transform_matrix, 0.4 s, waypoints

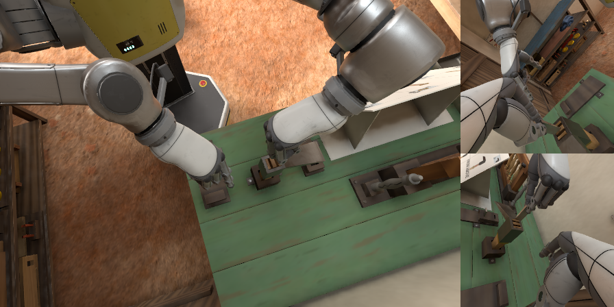R 584 -42 234, 9 -15 -99, 86 52 0, 73, tips 9 -10 133, 17 112 134, 6 47 82, -11 44 71. L 639 107 258, 23 -15 -96, 26 96 -9, 0, tips 17 -42 134, 18 -57 136, 7 -49 68, -11 -47 60. Base. Camera 702 -28 692, -25 11 -96, 52 85 -4
right matrix: -0.509 0.856 0.088 0.584 0.843 0.517 -0.146 -0.042 -0.171 0.000 -0.985 0.234; gripper: 0.073; thumb: 0.009 -0.010 0.133; index: 0.017 0.112 0.134; middle: 0.006 0.047 0.082; ring: -0.011 0.044 0.071
left matrix: -0.937 0.261 0.231 0.639 0.229 0.961 -0.154 0.107 -0.263 -0.091 -0.961 0.258; gripper: 0.000; thumb: 0.017 -0.042 0.134; index: 0.018 -0.057 0.136; middle: 0.007 -0.049 0.068; ring: -0.011 -0.047 0.060
base: 0.000 0.000 0.000

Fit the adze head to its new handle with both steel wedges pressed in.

right matrix: -0.509 0.856 0.088 0.585 0.843 0.517 -0.146 -0.042 -0.171 0.000 -0.985 0.234; thumb: 0.009 -0.011 0.134; index: 0.017 0.112 0.135; middle: 0.007 0.047 0.080; ring: -0.011 0.044 0.070
left matrix: -0.941 0.252 0.227 0.640 0.223 0.964 -0.145 0.106 -0.256 -0.086 -0.963 0.251; gripper: 0.001; thumb: 0.019 -0.073 0.119; index: 0.025 -0.025 0.118; ring: -0.011 -0.046 0.061
